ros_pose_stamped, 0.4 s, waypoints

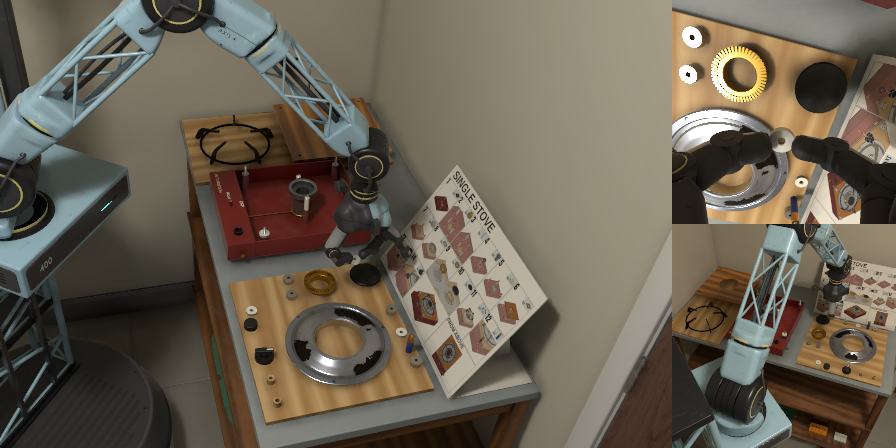R 686 307 119, 1 0 -100, 66 75 0, 16, tips 0 -23 158, 30 110 167, 0 17 161, -30 110 167. Base. Camera 999 -851 1247, -23 72 -65, 93 37 8
pose: {position: {x: 0.6861, y: 0.3066, z: 0.1188}, orientation: {x: 0.352, y: 0.936, z: 0.001, w: 0.004}}
gripper: {position: 0.0160}
thumb: {thumb_x: 0.0000, thumb_y: -0.0226, thumb_z: 0.1583}
index: {index_x: 0.0303, index_y: 0.1105, index_z: 0.1674}
middle: {middle_x: 0.0000, middle_y: 0.0168, middle_z: 0.1605}
ring: {ring_x: -0.0303, ring_y: 0.1104, ring_z: 0.1675}
base: {forward: 0.0000, left: 0.0000, turn_left: 0.000}

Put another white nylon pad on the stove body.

pose: {position: {x: 0.6494, y: 0.3996, z: 0.1188}, orientation: {x: 0.054, y: 0.999, z: 0.003, w: 0.003}}
gripper: {position: 0.0013}
thumb: {thumb_x: 0.0000, thumb_y: -0.0221, thumb_z: 0.1581}
middle: {middle_x: 0.0000, middle_y: 0.0131, middle_z: 0.1591}
